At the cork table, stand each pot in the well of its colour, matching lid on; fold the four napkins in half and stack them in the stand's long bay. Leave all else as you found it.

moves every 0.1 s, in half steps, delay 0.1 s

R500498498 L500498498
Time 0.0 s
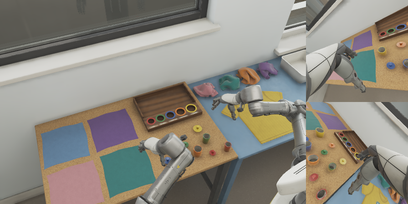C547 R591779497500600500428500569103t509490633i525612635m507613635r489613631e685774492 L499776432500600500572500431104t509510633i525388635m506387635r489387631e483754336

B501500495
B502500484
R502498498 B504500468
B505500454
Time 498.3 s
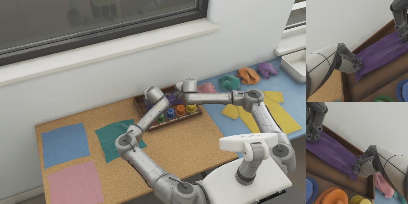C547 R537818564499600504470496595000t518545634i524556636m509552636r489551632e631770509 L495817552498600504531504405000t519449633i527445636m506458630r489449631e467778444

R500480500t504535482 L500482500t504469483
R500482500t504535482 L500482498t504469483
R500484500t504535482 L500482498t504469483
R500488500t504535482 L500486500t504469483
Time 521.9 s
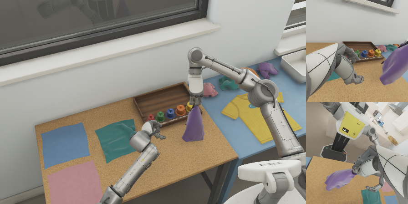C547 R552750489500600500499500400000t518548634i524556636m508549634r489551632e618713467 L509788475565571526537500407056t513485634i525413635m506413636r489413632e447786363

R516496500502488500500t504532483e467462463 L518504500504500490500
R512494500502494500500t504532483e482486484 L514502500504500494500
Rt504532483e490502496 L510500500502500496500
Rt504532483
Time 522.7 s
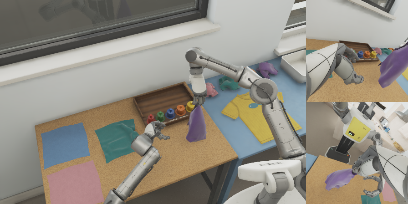C547 R554749489499600500510500400000t518548634i524556636m508549634r489551632e613703459 L513789475571564529537500407056t513485634i525413635m506413636r489413632e449792363

Rt504532483
Rt504532483
Rt504532483
Rt504532483
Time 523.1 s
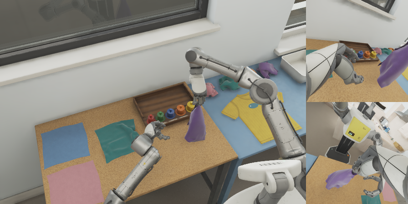C547 R554749489499600500510500400000t518548634i524556636m508549634r489551632e613703459 L513789475571564529537500407056t513485634i525413635m506413636r489413632e449792363

Rt504532483
Rt504532483
Rt504532483
Rt504532483
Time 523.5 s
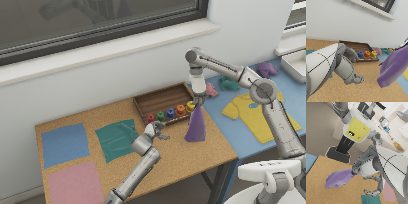C547 R554749489499600500510500400000t518548634i524556636m508549634r489551632e613703459 L513789475571564529537500407056t513485634i525413635m506413636r489413632e449792363

Rt504532483
Rt504532483
Rt504532483
Rt504532483
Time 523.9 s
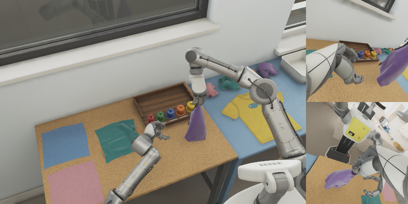C547 R554749489499600500510500400000t518548634i524556636m508549634r489551632e613703459 L513789475571564529537500407056t513485634i525413635m506413636r489413632e449792363

Rt504532483
Rt504532483
Rt504532483
Rt504532483
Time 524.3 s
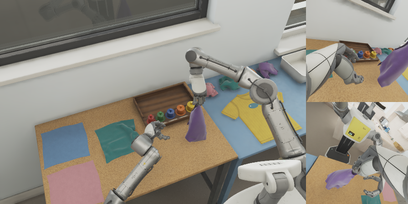C547 R554749489499600500510500400000t518548634i524556636m508549634r489551632e613703459 L513789475571564529537500407056t513485634i525413635m506413636r489413632e449792363

Rt504532483
Rt504532483
Rt504532483
Rt504532483
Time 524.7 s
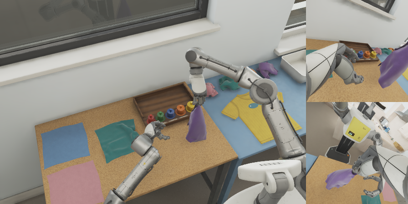C547 R554749489499600500510500400000t518548634i524556636m508549634r489551632e613703459 L513789475571564529537500407056t513485634i525413635m506413636r489413632e449792363

Rt504532483
Rt504532483
Rt504532483
Rt504532483
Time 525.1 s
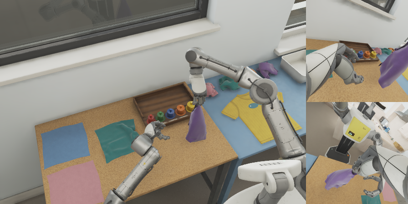C547 R554749489499600500510500400000t518548634i524556636m508549634r489551632e613703459 L513789475571564529537500407056t513485634i525413635m506413636r489413632e449792363

Rt504532483 Lt500499500i500501500m500501500r500501500
Rt504532483 L504498500t501496500i500504500m500505500r500505500
Rt504532483 L508498502t501492500i500507500m500508500r500508500
Rt504532483 L512496508t502490500i500510500m500510500r500510500
Rt504532483 L516496512t502490500i500507500m500506500r500506500
Rt504532483 L522496515500502500500t500497500i500505500m500506500r500506499
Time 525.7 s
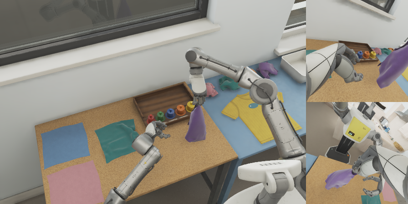C547 R554749489499600500510500400000t518548634i524556636m508549634r489551632e613703459 L514789476571564528537500407038t514476634i525422636m506423636r489422632e449793364

Rt504532483 L526494519t500498500i500504500
Rt504532483 L529492521500502500500i500502500m500501500
Rt504532483 L531492523500504502500t501489498i499506499m500503499r500501500
Rt504532483 L533492523t500499500i500501500m500501500
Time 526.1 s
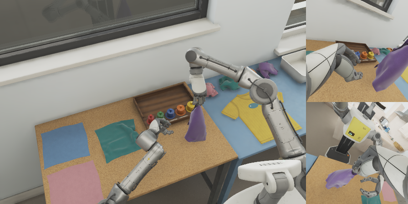C547 R554749489499600500510500400000t518548634i524556636m508549634r489551632e613703459 L520788481572564527535500406030t515473634i525427636m506427636r489427631e451793371

Rt504532483 L531494523500502500500t500498500i500502500m500502500
Rt504532483 L531494525500504500500t499503501i501498500m500499500
Rt504532483 L531492523
Rt504532483 L533492523502502500500
